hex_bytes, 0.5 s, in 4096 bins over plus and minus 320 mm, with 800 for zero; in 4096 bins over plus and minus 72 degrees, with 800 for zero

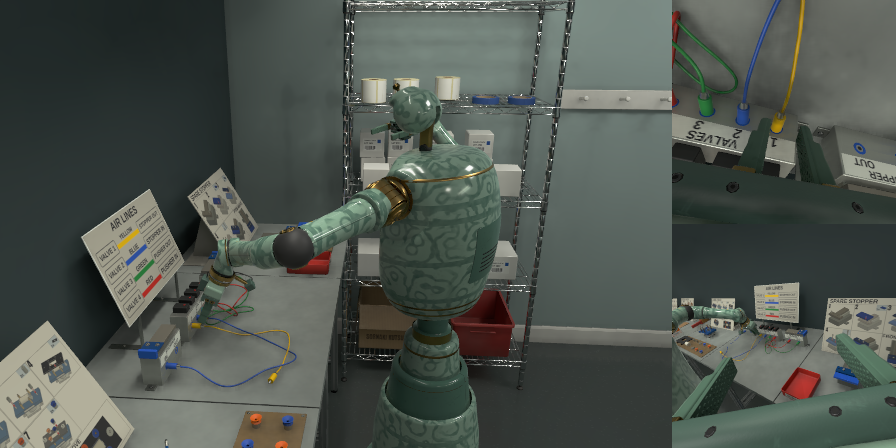R 175 377 2030, -83 17 -53, -54 -1 84, 110. L -365 761 1371, -41 91 2, -4 1 -100, 30. Base. Camera 834, 0 34 94, 100 0 0

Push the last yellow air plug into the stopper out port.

8008008008008008000009D19DF6A07218074DCBB0800800800
